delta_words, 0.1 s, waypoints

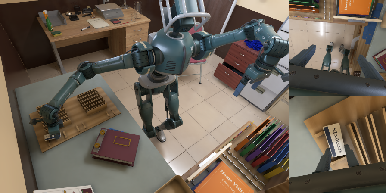R -433 850 473, -13 99 0, -42 -6 91, 35. L 491 469 517, 0 100 0, -90 0 -44, 110. Base. Camera 889, 6 73 69, 100 -8 0

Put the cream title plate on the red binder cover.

R right 12 up 45 near 25 tipaway 1 ccw 10 tipright 1 close 35 L right 0 B500500500
